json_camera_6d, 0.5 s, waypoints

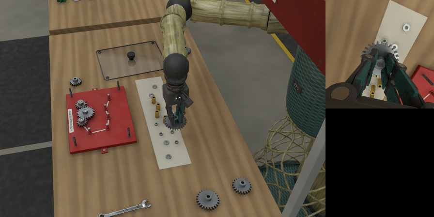R 46 29 1356, 2 71 71, -95 22 -20, 18. Base. Camera 1090, 0 -71 -71
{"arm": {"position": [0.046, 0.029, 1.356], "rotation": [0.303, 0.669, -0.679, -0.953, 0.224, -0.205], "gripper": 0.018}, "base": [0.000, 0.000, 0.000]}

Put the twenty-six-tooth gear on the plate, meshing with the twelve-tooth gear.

{"arm": {"position": [-0.145, 0.027, 1.356], "rotation": [0.352, 0.659, -0.664, -0.936, 0.251, -0.247], "gripper": 0.013}, "base": [0.000, 0.000, 0.000]}
